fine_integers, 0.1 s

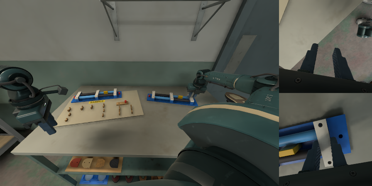R 279 -736 851, 13 -15 -98, -77 -63 -1, 21. L 486 57 971, 0 1 -100, -99 16 0, 30. Base. Head -40 34. Camera 97 -57 1284, 63 -53 -56, -65 -76 0
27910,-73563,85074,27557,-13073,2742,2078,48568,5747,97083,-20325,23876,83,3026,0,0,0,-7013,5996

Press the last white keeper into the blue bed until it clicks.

27908,-73564,84625,27563,-13080,2756,0,48564,5759,97040,-20326,23878,85,3026,0,-2,0,-6999,6000
